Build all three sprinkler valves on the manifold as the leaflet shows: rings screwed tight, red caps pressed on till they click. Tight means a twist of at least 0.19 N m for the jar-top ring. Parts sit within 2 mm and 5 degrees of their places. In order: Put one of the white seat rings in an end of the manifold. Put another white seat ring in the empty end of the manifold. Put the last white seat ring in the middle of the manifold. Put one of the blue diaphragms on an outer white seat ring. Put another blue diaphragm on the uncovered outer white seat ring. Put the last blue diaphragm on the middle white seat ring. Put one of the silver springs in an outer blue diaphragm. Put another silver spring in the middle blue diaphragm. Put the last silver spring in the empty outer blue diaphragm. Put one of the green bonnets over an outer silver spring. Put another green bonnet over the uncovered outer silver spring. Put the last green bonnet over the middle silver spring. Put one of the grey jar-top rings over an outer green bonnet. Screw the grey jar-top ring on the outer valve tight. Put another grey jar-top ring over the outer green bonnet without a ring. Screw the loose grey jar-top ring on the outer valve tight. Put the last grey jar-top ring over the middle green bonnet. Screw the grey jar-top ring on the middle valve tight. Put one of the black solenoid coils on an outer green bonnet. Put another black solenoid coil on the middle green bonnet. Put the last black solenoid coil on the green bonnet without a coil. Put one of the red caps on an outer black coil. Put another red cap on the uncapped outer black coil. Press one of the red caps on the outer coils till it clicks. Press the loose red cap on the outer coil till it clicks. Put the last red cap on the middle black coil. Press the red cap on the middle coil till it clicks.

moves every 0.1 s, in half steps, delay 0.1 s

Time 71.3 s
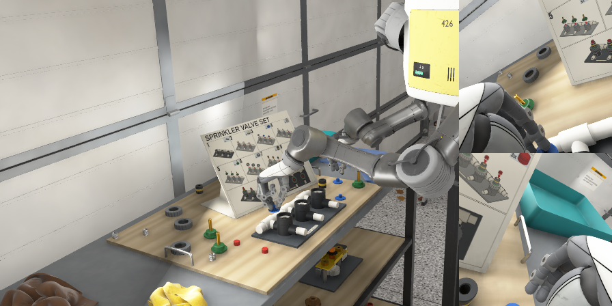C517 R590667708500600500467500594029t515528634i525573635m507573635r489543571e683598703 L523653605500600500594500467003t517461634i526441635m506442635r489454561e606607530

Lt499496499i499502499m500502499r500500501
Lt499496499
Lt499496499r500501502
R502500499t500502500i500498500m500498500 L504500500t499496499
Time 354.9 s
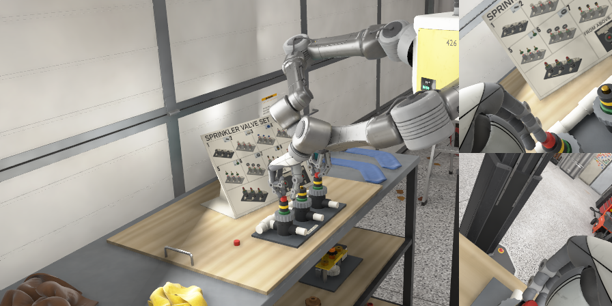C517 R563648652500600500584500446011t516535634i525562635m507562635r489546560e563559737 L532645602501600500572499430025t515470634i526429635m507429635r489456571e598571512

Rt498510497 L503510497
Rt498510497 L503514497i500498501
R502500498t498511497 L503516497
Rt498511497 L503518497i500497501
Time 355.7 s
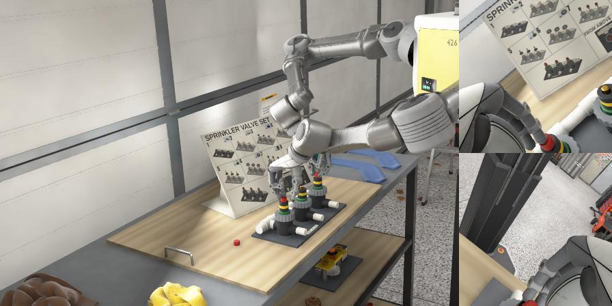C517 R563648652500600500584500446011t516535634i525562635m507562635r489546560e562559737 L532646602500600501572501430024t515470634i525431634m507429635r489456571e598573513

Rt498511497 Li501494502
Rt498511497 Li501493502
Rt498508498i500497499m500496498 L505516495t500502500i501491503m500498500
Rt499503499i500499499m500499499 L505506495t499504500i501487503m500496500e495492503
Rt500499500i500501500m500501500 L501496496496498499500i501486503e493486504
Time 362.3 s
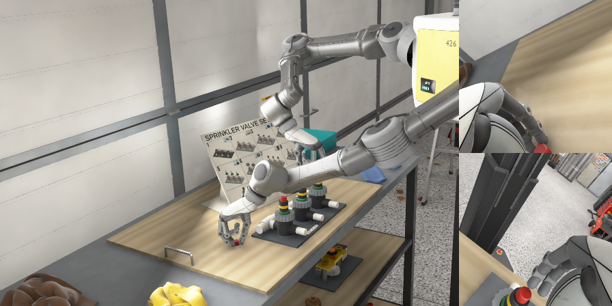C517 R557645653503600500584498446045t514520634i525581635m507581635r489543571e561557736 L493677596500600500600500493010t516463634i526434635m506438635r489456567e593596555

R502498500499500506500 L506470501t500493498r500499497
R497490507499504504500 L511454502
R489482515500510502500 L515446505500502500500t500493498r500499497
R474476524500516500500 L521442510500504500500t500491498i499505499m500503499e490470463
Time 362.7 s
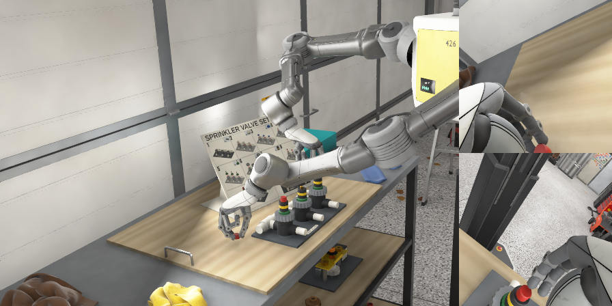C517 R556644654500600500583500445045t514520634i525581635m507581635r489543571e562556737 L494670597500600500600500493010t516463634i526434635m506438635r489455563e592594551

R461474529500522500500 L528442517500506500500t500490497i499506499m500504499r500499498
R453472528500526500500 L537444521t500489496i499507498
R451472521500528500500 L546446525502504498500t500490497m500504498r499498499
R449470511500528500500 L556450531502506498500t500490497
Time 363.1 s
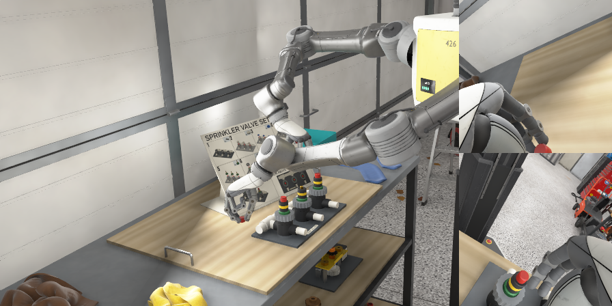C517 R547639660500600499573500432045t514520634i525581635m507581635r489543571e566551741 L500658601499600500599501490010t516462634i526434636m506438635r489454561e591589541

R448470505502528500500 L563452536500508498500t500490497
R450472494500528500500 L571456544500508498500t500489497e500486482
R450474488500528502500 L577460547500508498500t500489497e499488486
R451476480500528502500 L585464554500508498500t500489497e500494492
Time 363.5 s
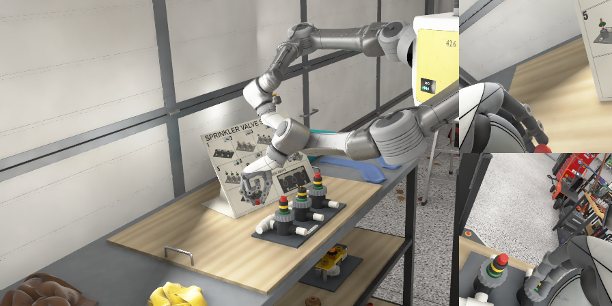C517 R537634660501600500560499420045t514520634i525581635m507581635r489543571e567548742 L511650608499600500599501486010t516463634i526434635m507439635r488453560e592587535

R451478473500528502500 L590468557500508498500t500489497
R454478465500526500500 L592474558500508498500t500489497
R454482459500526500500e476502474 L592480556500508498500t500489497e499506513
R457484450500526502500 L582488548500506498500t500489497e497506517
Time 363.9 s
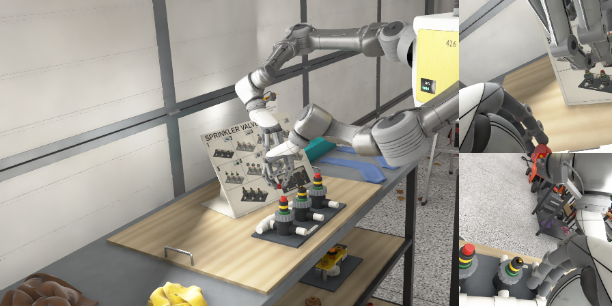C517 R525629654501600500541500409045t514520634i525581635m507581635r489543571e564548739 L530643621499600500598501480010t516462634i526434635m507439635r488453560e593587533

R462488445500526502500 L567492539500506498500t500489497e497506517
R467492442500524502500 L549500528t500489497
R473498438498522502500 L533502520t500489496m500503499
R480504437498520502500 L517502511t500489496
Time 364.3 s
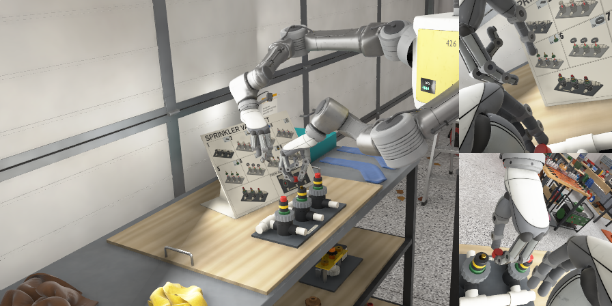C517 R517627643501600500523500403045t514520634i525581635m507581635r489543571e559549733 L542642628499600500597501476010t516462634i526434635m507439635r488453560e593589536

R485508438498518502500 Lt500489497
R493514440500514502500 Lt500490497
R501520445500510502500 L503498497t500490497
R505520458498508502500 Lt500490497
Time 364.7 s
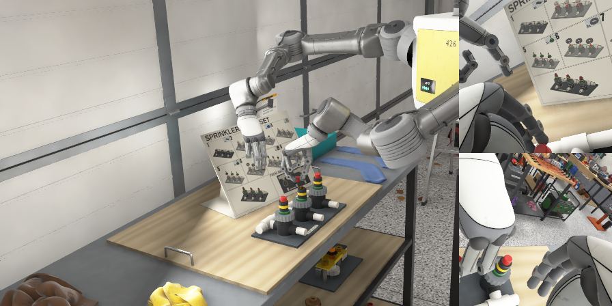C517 R514630630501600500512500401045t514520634i525581635m507581635r489543571e553552726 L544642629500600500597500476010t516462634i526434635m507438635r488453560e593590537

R507518476498506502500 Lt500490497
R506510491 Lt500490497
R505504497 Lt500490497
Lt500490497
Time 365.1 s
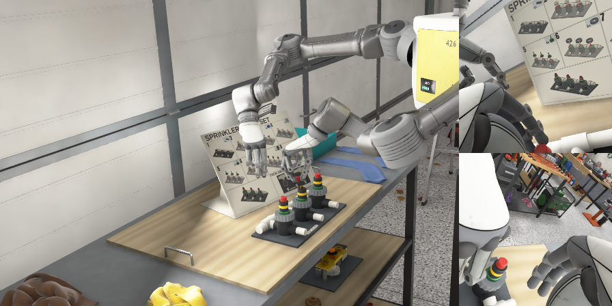C517 R514633626500600500508500400045t514520634i525581635m507581635r489543571e552555722 L544642629500600500597500476010t516462634i526434635m507438635r488453560e593590537

Lt500490497i498507498
Lt500490497
L510504500t499490497
L518510500502500500500t499490497
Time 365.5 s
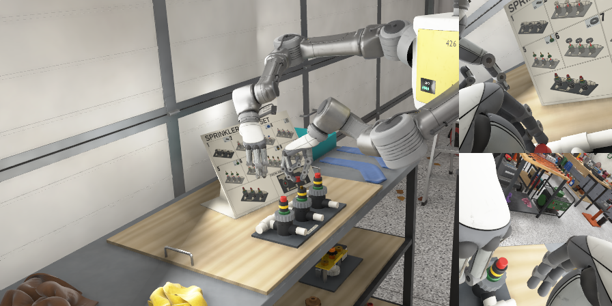C517 R514634626500600500508500400045t514520634i525581635m507581635r489543571e552555722 L544642629500600500597500476010t516462634i526434635m507438635r488453560e593590537

L518514500t499490497
L512516499t499490497
L506514499t499490497
L504514499t499490497
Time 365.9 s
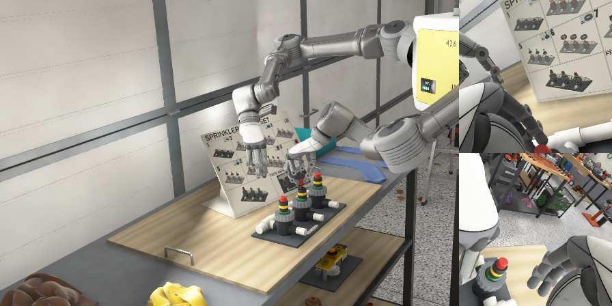C517 R514633626500600500508500400045t514520634i525581635m507581635r489543571e552555722 L546645629500600500597500476010t516462634i526434635m507438635r488453560e595592536

L504514499t499490497
L504512499t499490497
Lt499490497
Lt499490497
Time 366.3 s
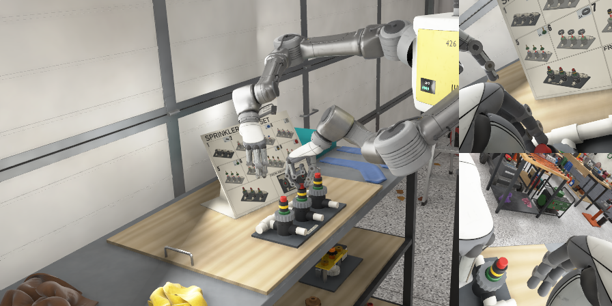C517 R514634626500600500508500400045t514520634i525581635m507581635r489543571e552555722 L547648629500600500597500476010t516462634i526434635m507438635r488453560e596594536

Lt499490497
Lt499490497
Lt499492497i499505498m500502499
Lt500497499i500502499m500501499
Lt500501500i500499500m500499500
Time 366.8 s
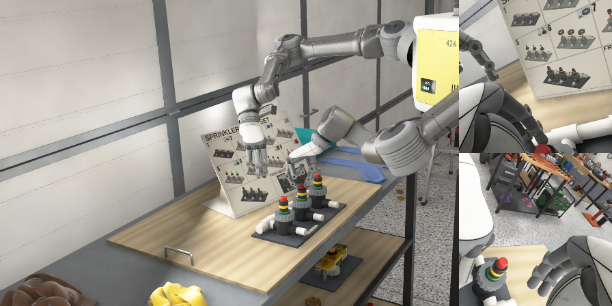C517 R514634626500600500508500400045t514520634i525581635m507581635r489543571e552555722 L547648629500600500597500476010t516463634i526434635m507438635r488453560e596594537

hold
Lt500501500i500499500m500499500
Li500499500m500499500
Lt500503500i500497500m500496500
